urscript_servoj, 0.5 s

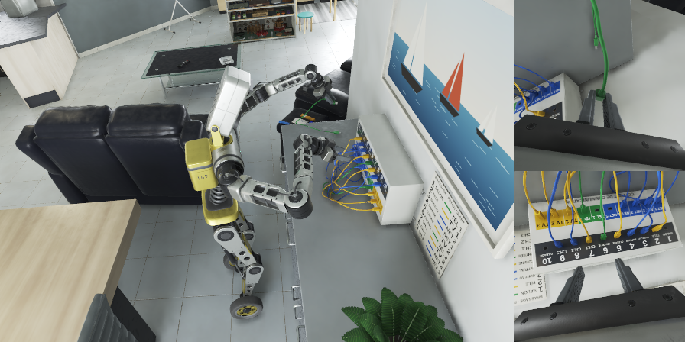R joints 101 48 -85 121 45 -80 75, 537 -160 1204, 87 0 -49, 0 100 0, 55. L joints 94 38 -66 66 70 -84 -24, 649 281 1197, 55 -6 -84, 64 68 37, 15. Torso joints 472. Base. Camera 59 -1157 2114, 7 74 -67, 98 -19 -10
servoj([1.7598, 0.8371, -1.4887, 2.1126, 0.7814, -1.3945, 1.3174]) # right
rq_move(128) # right
servoj([1.6360, 0.6684, -1.1460, 1.1585, 1.2256, -1.4678, -0.4102]) # left
rq_move(221) # left
set_torso([0.472])
set_base([0.000, 0.000, 0.0000])

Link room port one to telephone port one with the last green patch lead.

servoj([1.7606, 0.8367, -1.4880, 2.1121, 0.7826, -1.3945, 1.3166]) # right
servoj([1.9066, 0.4795, -1.3538, 1.1093, 0.8581, -1.5904, -0.2771]) # left
rq_move(255) # left
set_base([0.000, 0.000, -0.0002])
